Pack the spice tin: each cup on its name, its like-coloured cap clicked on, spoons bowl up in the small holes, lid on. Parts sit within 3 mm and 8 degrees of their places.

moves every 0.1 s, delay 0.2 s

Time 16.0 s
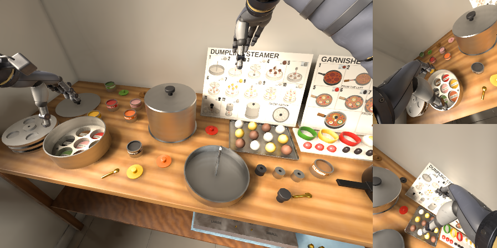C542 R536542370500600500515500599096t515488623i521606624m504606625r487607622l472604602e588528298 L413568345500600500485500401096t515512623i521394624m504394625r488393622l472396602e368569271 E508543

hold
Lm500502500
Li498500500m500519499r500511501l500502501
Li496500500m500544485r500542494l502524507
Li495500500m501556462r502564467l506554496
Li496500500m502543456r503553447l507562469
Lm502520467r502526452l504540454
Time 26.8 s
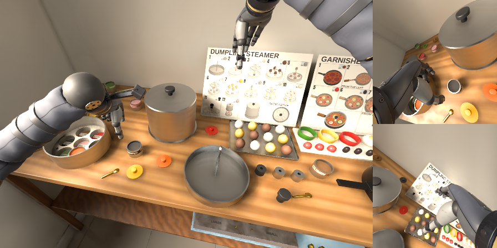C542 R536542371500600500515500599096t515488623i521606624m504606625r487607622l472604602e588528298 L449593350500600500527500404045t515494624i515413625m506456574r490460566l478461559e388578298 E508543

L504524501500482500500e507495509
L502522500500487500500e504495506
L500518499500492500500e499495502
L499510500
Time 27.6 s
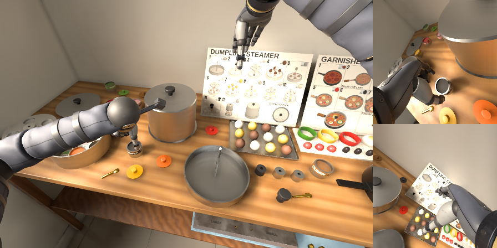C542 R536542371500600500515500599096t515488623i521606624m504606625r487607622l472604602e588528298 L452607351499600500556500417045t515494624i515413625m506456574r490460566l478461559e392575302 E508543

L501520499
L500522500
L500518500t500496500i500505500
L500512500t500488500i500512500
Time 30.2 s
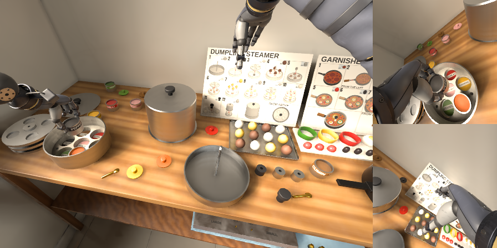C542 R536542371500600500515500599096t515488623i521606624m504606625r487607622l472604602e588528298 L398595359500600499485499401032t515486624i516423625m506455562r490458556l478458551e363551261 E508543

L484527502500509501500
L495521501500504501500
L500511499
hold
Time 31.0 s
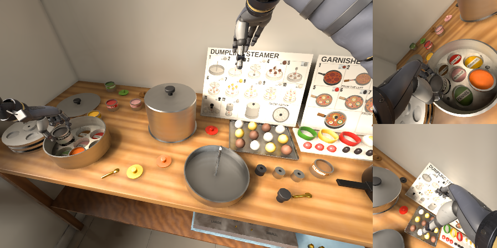C542 R536542371500600500515500599096t515488623i521606624m504606625r487607622l472604602e588528298 L384608361499600500464500407032t515486624i516423625m506455562r490457556l478458551e363552261 E508543

L500502501
L500506501
L500510501
L500512500
L500512500
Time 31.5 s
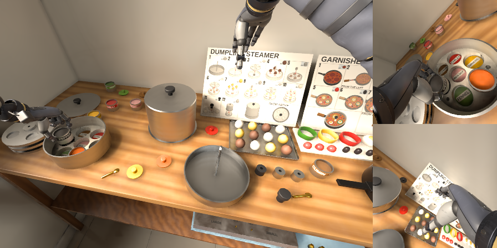C542 R536542371500600500515500599096t515488623i521606624m504606625r487607622l472604602e588528298 L384609361499600500464500407032t515486624i516423625m506455562r490457556l478458551e363552261 E508543

L500511500
L500507500
hold
hold
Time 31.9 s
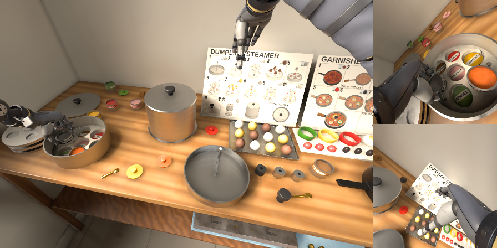C542 R536542370500600500515500599096t515488623i521606624m504606625r487607622l472604602e588528298 L384615361499600500464499407032t515486624i516423625m506455562r490457556l478458551e363553262 E508543

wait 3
Ri499500500m500493500r500499500
Ri497500500m500467494r500480501l501492504
Ri495500500m501444473r501448487l503463506
Ri495500500m502448456r502436457l507439486
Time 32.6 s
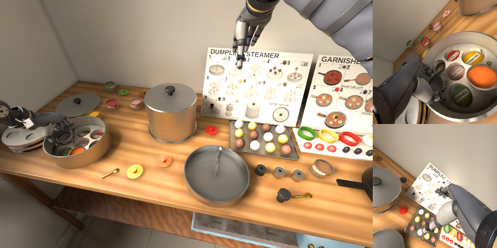C542 R536542370500600500515500599096t515488623i521606624m504602625r487606622l472604602e588528298 L384615361499600500464500407032t515486624i516423625m506455562r490457556l478458551e363553262 E508543

Rm501470459r502456447l507444457
Rm501491477r502484459l505471452
Rm501497493r501498485l501495470
Rm501499495r500500498l500501492
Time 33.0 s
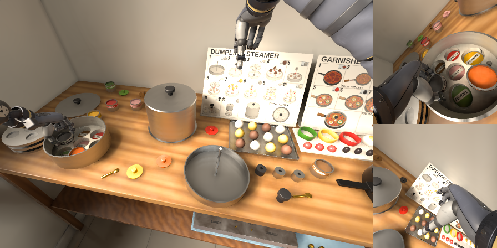C542 R536542370500600500515500599072t515488623i515605624m506544580r490540572l480538570e588528298 L384615361499600500464500407032t515486624i516423625m506455562r490457556l478458551e363553262 E508543

Rr500500498l500500498
Rr500500498
Rr500500498
Rr500500498l500501499
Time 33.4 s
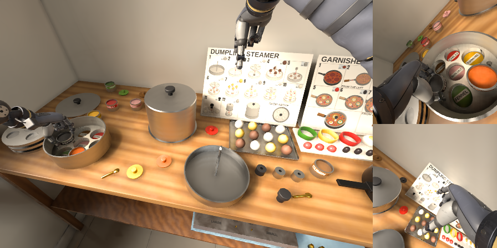C542 R536542370500600500515500599072t515488623i515605624m507543575r490540569l479539561e588528298 L384615361499600500464500407032t515486624i516423625m506455562r490457556l478458551e363553262 E508543

hold
R498501500500500502500
R495502500500500504500 Lt503476496
R492504500500499507500e504503499
R488505499499499510500e505502498
R485506499498499512500e505503498
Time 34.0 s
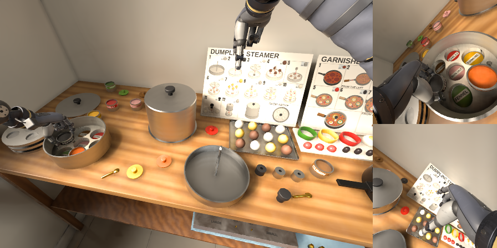C542 R534543371496600500515501599072t515488623i515605624m507543575r490540566l478539560e589529298 L384615361499600500464500407032t515486624i516423625m506455562r490457556l478458551e363553262 E508543

R482506499498499515500e505505499
R479505498498500518500e507506498
R477504496497500521500e508507498
R475502495495501524500e508508498
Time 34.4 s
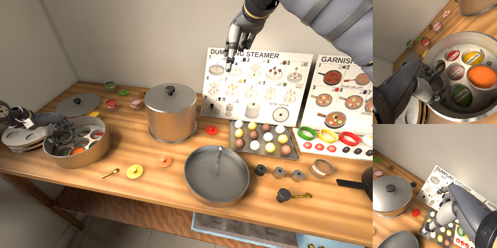C542 R527545370476597498513506599072t515488623i515605624m507543575r490540566l478539560e591531297 L384615361499600500464500407032t516486624i516423625m506455562r490457556l478458551e364553262 E508543

R474500494493502527500e509509498
R473497492491503529500e510509497
R473493492490504531500e511510496
R475488492488505534500e511511496
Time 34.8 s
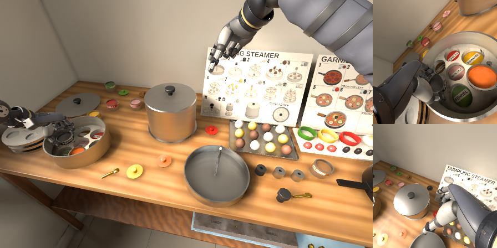C542 R514546368443582491511518598072t515488623i515605624m507543575r490540566l478539560e594534296 L384615361499600500464500407032t516486624i516423625m506455562r490457556l478458551e363553262 E508543

R477483493485506537500e511512496
R481477495482508538500e511512495
R485473497481509539500e510513496
R491468500479510541500e511514495
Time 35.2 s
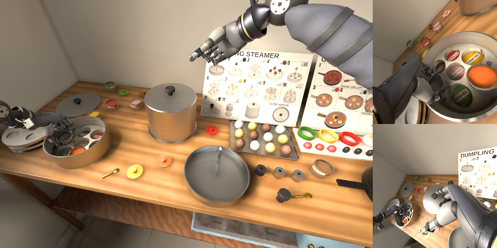C542 R502538364409540486504541591072t515488623i515605624m507543575r490540566l478539560e599539295 L384615361499600500464500407032t516486624i516423625m506455562r490457556l478458551e363553262 E508543

R496465502478510542500e509514496
R501463504476509542500e507512496
R507462506475508543500
R513463507474507545500
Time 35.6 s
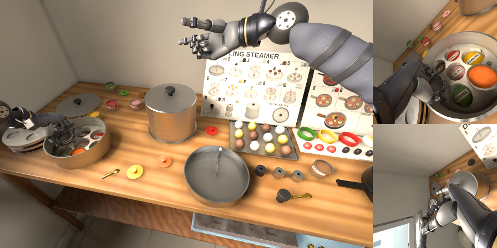C542 R498522365403477497483564575072t515488623i515605624m507543575r490540566l478539560e602544293 L384615361499600500464500407032t516486624i516423625m506455562r490457556l478458551e363554262 E508543

R521467509473506546500
R528473510472504547500
R534479510472502549500
R539486511472501550500e504516497
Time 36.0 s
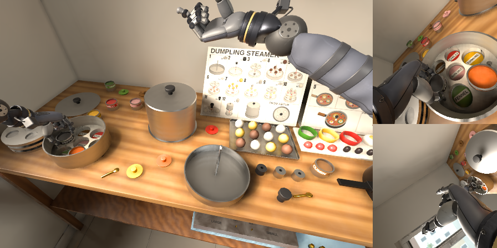C542 R506503370438426526444565551072t515488623i515605624m507543575r490540566l478539560e605548292 L384614361499600500464500407032t516486624i516423625m506455562r490457556l478458551e363553262 E508543

R543494512472500551500e506513495
R545502510474499552500e504515496 Lt501476495
R547512509475499553500e504515496
R547520508477499553500e505513495
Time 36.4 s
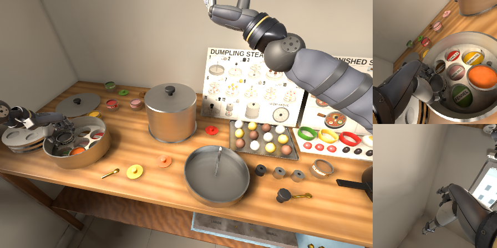C542 R526500376500421561408524532072t515488623i515605624m507543575r490540566l478539560e607556290 L384615361499600500464500407032t516486624i516423625m506455562r490457556l478458551e364553262 E508543

R546527505479500553500e504514495
R544534501481501553500e503515495
R542539497484503553500e503513495
R540543493486506552500e503512495
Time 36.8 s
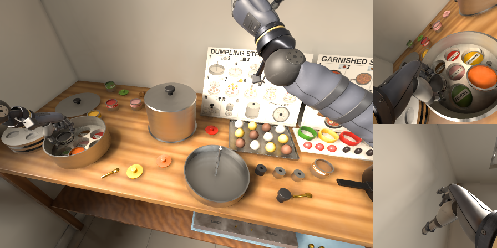C542 R545508379543458580410468531072t515488623i515605624m507543575r490540566l478539560e608560288 L384615361499600500464500407032t516486624i516423625m506455562r490457556l478458551e363553262 E508543

R537546489487508550500e504511494
R538549485487511548500e505509493
R545548482485515544500e511502489
R550542481483516535500e516494485
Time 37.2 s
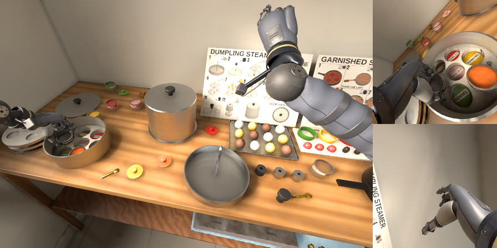C542 R565532376557525578465421550072t515488623i515605624m507543575r490540566l478539560e611566284 L384615361499600500464500407032t516486624i516423625m506455562r490457556l478458551e364553262 E508543

R549530482482514524500e520486482
R545519482482510516500e521482480
R540513481483508513500e519483480
R536509480484506512500e517483479
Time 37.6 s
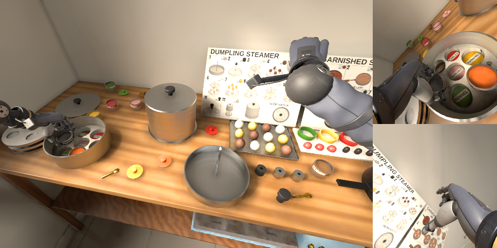C542 R585550367550567555514431571072t515488623i515605624m507543575r490540566l478539560e619562276 L384615361499600500464500407032t516486624i516423625m506455562r490457556l478458551e363553262 E508543

R532507478485505512500e515483480
R528506476486505512500e515485478 Le500500499
R524505475487504512500e513488479
R520502475489503512500e511488480
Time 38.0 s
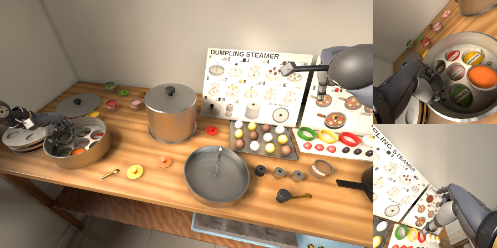C542 R599555357540585533532453582072t515488623i515605624m507543575r490540566l478539560e626555267 L384615361499600500464500407032t516486624i516423625m506455562r490457556l478458551e363553262 E508543

R517503474489503512500e511491480
R514500475491502511500e510492481
R512500477492502510500e508493483
R509500478492502510500e507493483 Le500498500
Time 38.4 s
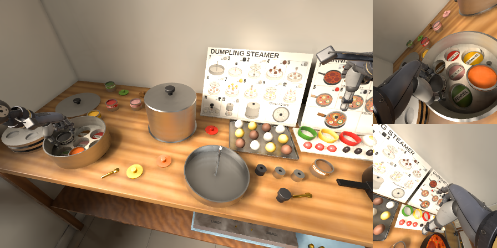C542 R607557345525595517543474587072t515488623i515605624m507543575r490540566l478539560e631551258 L384615361499600500464499407032t516486624i516423625m506455562r490457556l478458551e363553262 E508543

R507499480493501510500e506495484
R505498481495501508500e505496485
R504497483496501507500e504495487
R503498486496500506500
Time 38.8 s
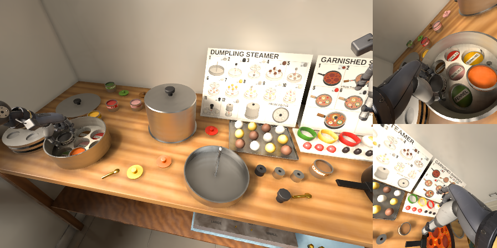C542 R610557337512599507547488588072t515488623i515605624m507543575r490540566l478539560e633549252 L384615361499600500464500407032t516486624i516423625m506455562r490457556l478458551e363553262 E508543

R502498489497500505500
R502499491497500504500
R501499493498500503500
R501499496499500502500
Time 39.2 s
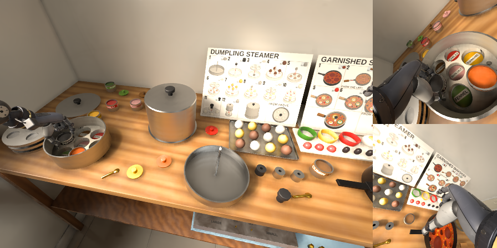C542 R611556330503600502548497588072t515488623i515605624m507543575r490540566l478539560e635548247 L384615361499600500464500407032t516486624i516423625m506455562r490457556l478458551e363553262 E508543

hold
hold
hold
hold
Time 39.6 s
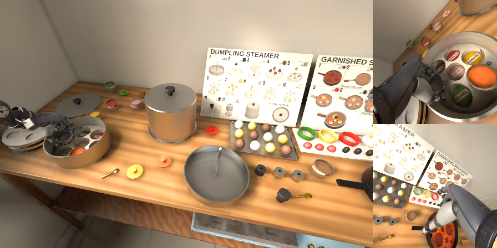C542 R611556328500600500548500588072t515488623i515605624m507543575r490540566l478539560e635548246 L384615361499600500464500407032t516486624i516423625m506455562r490457556l478458551e363553262 E508543

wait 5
R500509499500502500500t500503501i500492502 Lt501481497i502520496
R500521499499504499500t500511502i500483502 L500499499t500493499i500508499
R500534500499506499500t500511501i500484501 L500497499t500501500i500499500
R500542501499507498500t500512500i500490500 L500494500t500502500i500498500
R500547500498508498500t500510500 L501484500t500503500i500497500
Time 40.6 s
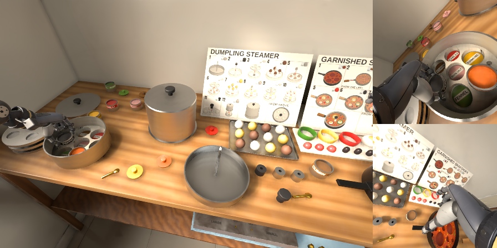C542 R611562328501600499552500586059t515494625i515594626m507543575r490540566l478539560e635550245 L384615361499600500464500407033t515487624i515423625m506455562r490457556l478458551e363553262 E508543

R499549500498509498500i500492500m500500499r500500499l500500499 L500472500t500503500i500496500
R500550500499510498500t500503500i500499500l501500500e499509501 L500463500t500504500i500495500m500501505r500501502l500501501
R499550500499509498500t500508500i500493500l501500499e499508502 L500459500500500499500t500502500m500502507r500502506l501503503
R500548500498509498500t500501500i500504500l501500500 L500466500m500502508r500502504l500501504
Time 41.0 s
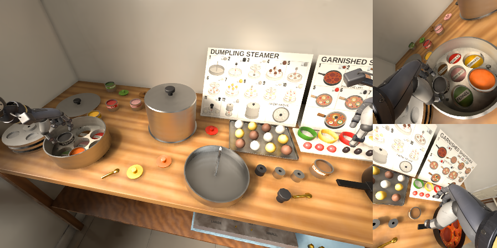C542 R611580328503600497561501580045t515505625i515587626m507543575r490540566l478539560e636554244 L384608361499600500464500407037t515490624i515419626m506455562r490457556l478458551e363552261 E508543

R499544500498508498500 L500476500t500499500m500500506r500503504l500501503
R500535500499505498500t500497500l500500501 L500488500m500499505r500502504l500500502
R500524500500502499500 Ll501501505
R500512500500501500500
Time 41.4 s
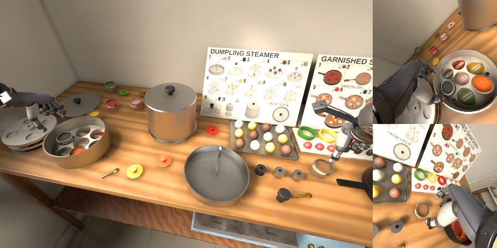C542 R611600328506600493571501571041t515508625i515586626m507543574r490540566l479539559e635558246 L384594361500600500464500407040t515491624i515416626m506457571r490459561l478460554e363551261 E508543

Lm500500501r500500502
L500500500r500499501
Lr500499501
Lr500499501
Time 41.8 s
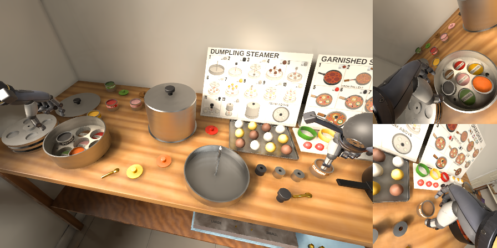C542 R611607328506600493572500569044t515507625i515587625m507543574r490540566l479539560e634560246 L384593361500600500464500407040t515491624i515416626m506457574r490460565l479461559e363551261 E508543

hold
R501503499
R504508499
R505514499
R504517499
R502517500
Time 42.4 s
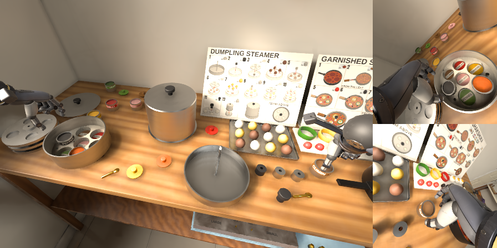C542 R612609328506600493572500569044t515507625i515587625m507543574r490540566l479539560e635561245 L384593361500600500464500407040t515491624i515416626m506457574r490460566l479461559e363551261 E508543

R501514500
R500510500t500507500i500492500
R500505500t500511500i500488500
R500502500i500489500
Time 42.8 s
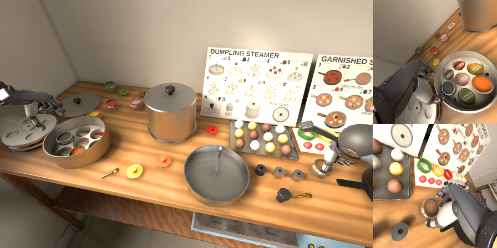C542 R613615328506600493572500569044t515507625i515587625m507543574r490540566l479539560e634563245 L384593361500600500464500407040t515491624i515416626m506457574r490460566l479461559e363551261 E508543

Rt500504500i500490500
Rt500505499i500493499m500500499l500500499
Rt501514498i502485498m500500497r500500497l500500497
Rt502523496i503480496
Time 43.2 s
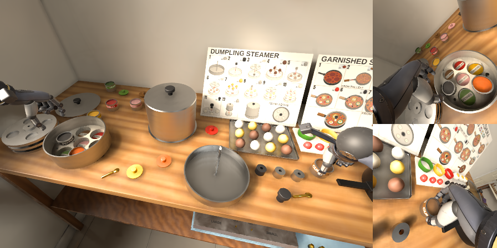C542 R613616328506600493572500569033t515513625i515579626m507543574r490540566l479539560e634563245 L384593361500600500464500407040t515491624i515416626m506457574r490460566l479461559e363551261 E508543

R500495499m500500497r500500497 L504498497500501500500
R500486499t501525495i502476494m500500497r500500497l501501498 L511495493500502500500
R500473500m500500497l501501498 L521491486500503500500
R499462500m500500497r500500497l501501498 L530486480500504500500
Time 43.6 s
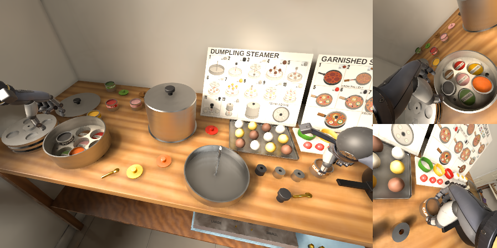C542 R613615328506600493572500569031t515514624i516577626m507543571r490540563l479539557e635562244 L385592360500600500463500407040t515491624i515416626m506457574r490460566l479461559e363550260 E508543

R498455499501497501500m500500497r500500497l500500498 L536484476500505500500
R497452498503492503500 L539483474500506500500
R494458498503490504500m500500497r500501497l500500498e504485489 L540483474500506500500
R490469497503491504500 L540482474500506499500e498499494
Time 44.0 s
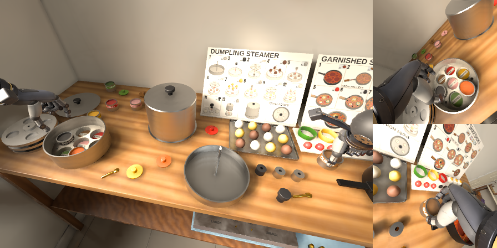C542 R612598328505600495570500572031t515514624i515577625m507543567r490540559l479540554e635558243 L398587352499600500457500410040t515491624i515416626m506457574r490460566l479461559e362546255 E508543

R486483497502493503500m500501497l500501498 L539483475499506499500
R484496498502495502500 L537484476499505500500
R487502499501497502500r499501499 L532487479499504500500
R494502499 L524490485500504499500
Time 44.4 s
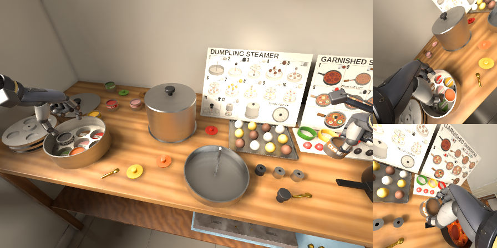C542 R608588327501600499561500579031t515514624i515577625m507544564r490541557l478541552e636555241 L413580342500600501450500413040t515491624i515416626m506457574r490460566l479461559e362546253 E508543

L514494491
Rm500501500r500502499l500501499 L505498496
hold
R500500500
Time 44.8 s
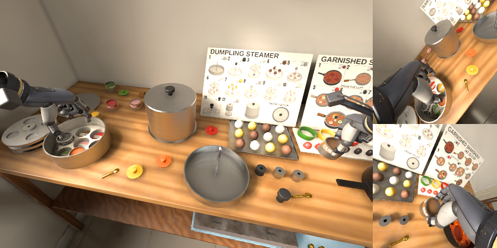C542 R605588327499600500559500581031t515514624i515577625m507544563r490541556l478541552e636555241 L424576334500600500446500416040t515491624i515416626m506457574r490460566l479461559e362546254 E508543

hold
R500498500 L500498500
R500493500e500493500 L500493500e500494501
R500486500e500486500 L500486500e500486501
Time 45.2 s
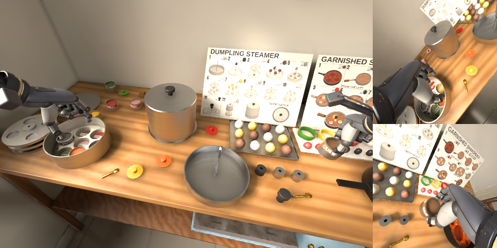C542 R605588327499600500559501581032t515514624i515577625m507545563r490543556l478542551e636555241 L424576334500600500446500416040t515491624i515416626m506457574r490460566l479461559e362546254 E508543

R500480500e500480500 L500480500e500479501
R500475499e500477500 L500475499e500477501
R500471499e500475501 L500472500e500477502
R500473500e500476501 L500474500e500477502
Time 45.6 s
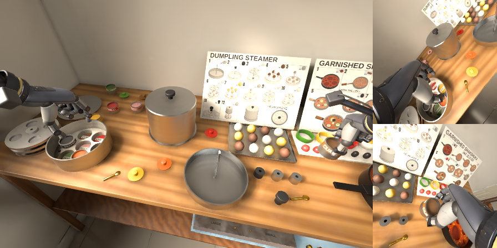C542 R605588327499600500559501581032t515514624i515577625m507545563r490543556l478542551e636554241 L424575334500600500446500416040t515491624i515416626m506457574r490460566l479461559e362546254 E508543

R500476500e500477501 L500476500e500477501
R500477500e500477500 L500477500e500477500
R500477500e500477500 L500477500e500477500
R500478500e500477500 L500478499e500477500
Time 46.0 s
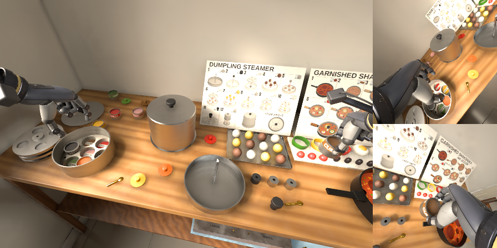C542 R605587327499600500559501581032t515514624i515577625m507545563r490543556l478542551e636554241 L424574334500600500446500416040t515491624i515416626m506457574r490460566l479461559e362546254 E508543

R500477500e500477500 L500478500e500477500
R500477499e500477500 L500478500e500477500
R500480499e500478499 L500481500e500477499
R500487500e500482499 L500487500e500479498
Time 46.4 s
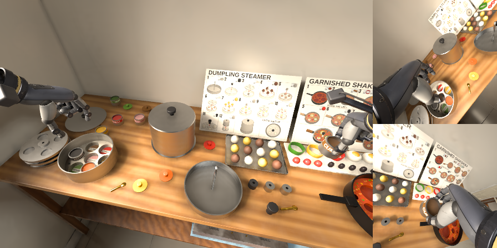C542 R605587327499600500559501581032t515514624i515577625m507545563r490543556l478542551e636554241 L424574335500600500446500416040t515491624i515416626m506457574r490460566l479461559e362546255 E508543

R500494500 L500494499
hold
hold
L499499501
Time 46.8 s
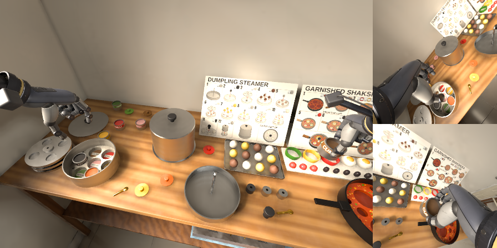C542 R605589327499600500559501581032t515514624i515577625m507545563r490543556l478542551e636556241 L424576334500600500446500416040t515491624i515416626m506457574r490460566l479461559e362547254 E508543

hold
R500499500
B500500503
B500500509
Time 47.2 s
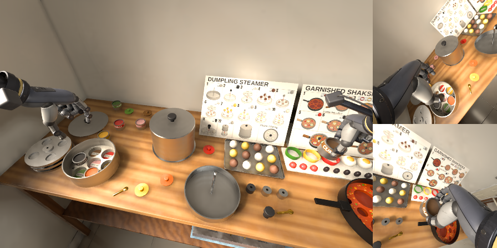C542 R605588327499600500559501581032t515514624i515577625m507545563r490543556l478542551e636555241 L424576334500600500446500416040t515491624i515416626m506457574r490460566l479461559e362547254 E508543

Rt500524495 B500500518
B500500525
R498499500 B500500532
L499500499 B500500539
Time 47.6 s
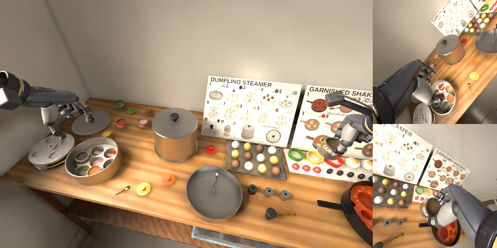C542 R605588327499600500559501581032t515514624i515577625m507545563r490543556l478542551e635555242 L424576334500600500446500416040t515491624i515416626m506457574r490460566l479461559e361547252 E508543

B500500546
L499499499 B500500551
B500500557
R499499501 B500500562
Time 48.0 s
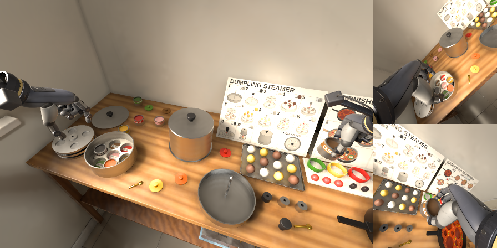C542 R604588327499600500559501581032t514514624i515577625m507545563r490543556l478542551e636555241 L424576334500600500446500416040t515491624i515416626m506457574r490460566l479461559e362547253 E508543

B500500567
B500500571
B500500575
L499500499 B500500578
